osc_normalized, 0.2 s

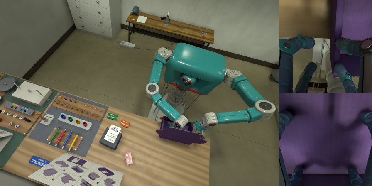R 507 1 14, 1 0 -100, 60 80 0, 116, tips 0 -65 123, 65 0 123, 0 65 123, -64 0 123. L 453 152 84, 2 -2 -100, 79 -61 3, 45, tips 0 29 122, 29 0 123, 0 -29 123, -29 0 121. Base. Camera 920 -202 1077, -51 -12 -85, -36 93 8

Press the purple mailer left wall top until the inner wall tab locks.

[0.000, 0.000, 0.000, 0.000, 0.000, 0.000, -0.60, 0.000, 0.000, 0.000, -0.002, 0.000, 0.007, 0.000, 0.000, 0.000, 0.000, 0.000, 0.000, 0.000, 0.000, 0.000, 0.000, 0.000, 0.000, 0.55, 0.000, -0.047, -0.016, -0.065, 0.000, -0.025, 0.000, 0.065, -0.025, 0.066, 0.000, -0.025, 0.000, 0.000, 0.000]
